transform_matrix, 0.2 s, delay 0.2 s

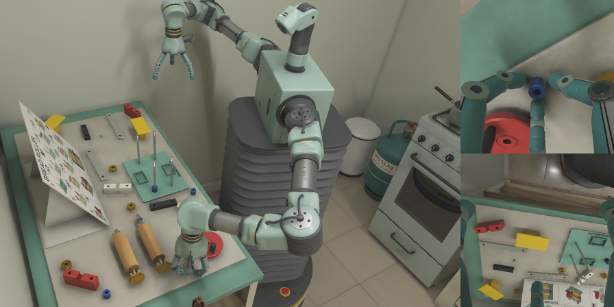R 399 -297 1100, 0 0 -100, 0 100 0, 142, tips 0 -82 147, 71 41 147, -71 41 147. L 389 431 847, 0 0 -100, 94 34 0, 32, tips 0 24 147, 21 -12 147, -21 -12 146. Base. Camera 480 1108 1847, -19 -75 -63, -98 17 9
right matrix: -1.000 0.000 -0.002 0.399 0.001 1.000 -0.001 -0.297 0.002 -0.001 -1.000 1.100; gripper: 0.142; thumb: 0.000 -0.082 0.147; index: 0.071 0.041 0.147; middle: -0.071 0.041 0.147
left matrix: -0.344 0.939 -0.002 0.389 0.939 0.344 -0.002 0.431 -0.001 -0.003 -1.000 0.847; gripper: 0.032; thumb: 0.000 0.024 0.147; index: 0.021 -0.012 0.147; middle: -0.021 -0.012 0.146
base: 0.000 0.000 0.000

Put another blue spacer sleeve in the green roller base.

right matrix: -1.000 0.000 -0.002 0.399 0.000 1.000 -0.001 -0.298 0.002 -0.001 -1.000 1.100
left matrix: -0.345 0.939 -0.002 0.389 0.939 0.345 -0.001 0.431 -0.001 -0.002 -1.000 0.848; gripper: 0.021; thumb: 0.000 0.018 0.147; index: 0.016 -0.009 0.147; middle: -0.017 -0.010 0.146
